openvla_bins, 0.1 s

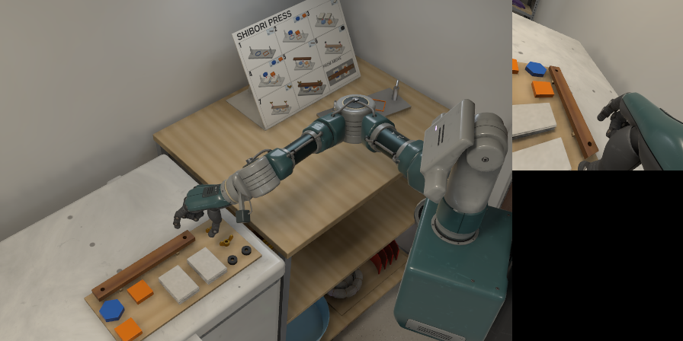R -143 136 1398, -25 70 67, -96 -25 -10, 44, tips 15 6 125, 15 87 125, 6 43 74, -10 40 66, -21 39 59. Base. Camera 1179, 0 -71 -70

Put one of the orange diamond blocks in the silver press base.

116 144 117 130 119 111 116 128 128 128 128 128 128 128 128 128 128 128 128 128 128 128 128 128 128
